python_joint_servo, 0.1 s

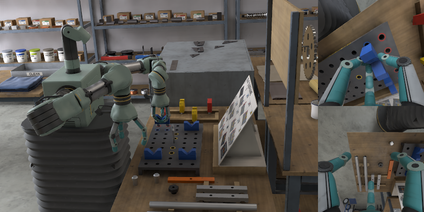R joints 141 73 -116 126 -109 124 128, 328 -361 260, 0 0 -100, 50 87 0, 104, tips 0 -60 146, 52 30 147, -52 30 147. L joints 85 49 -85 133 -133 119 134, 367 216 95, 0 6 -100, -1 100 6, 15, tips 0 26 146, 5 -9 143, -6 -9 142. Torso joints 277. Base. Camera 659 -1591 867, -15 92 -35, 99 14 -7
right.servo_j([2.459, 1.268, -2.032, 2.197, -1.897, 2.168, 2.241])
right.gripper.move(0.104)
right.move_thumb(0.000, -0.060, 0.146)
right.move_index(0.052, 0.030, 0.147)
right.move_middle(-0.052, 0.030, 0.147)
left.servo_j([1.480, 0.861, -1.491, 2.314, -2.315, 2.071, 2.333])
left.gripper.move(0.015)
left.move_thumb(0.000, 0.026, 0.146)
left.move_index(0.005, -0.009, 0.143)
left.move_middle(-0.006, -0.009, 0.142)
torso.move(0.277)
base.move(0.000, 0.000, 0.000)

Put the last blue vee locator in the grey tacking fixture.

right.servo_j([2.460, 1.268, -2.032, 2.197, -1.897, 2.169, 2.240])
left.servo_j([1.455, 0.853, -1.502, 2.313, -2.339, 2.052, 2.335])
left.gripper.move(0.000)
left.move_thumb(0.000, -0.002, 0.132)
left.move_index(-0.016, 0.009, 0.123)
left.move_middle(0.014, 0.008, 0.125)
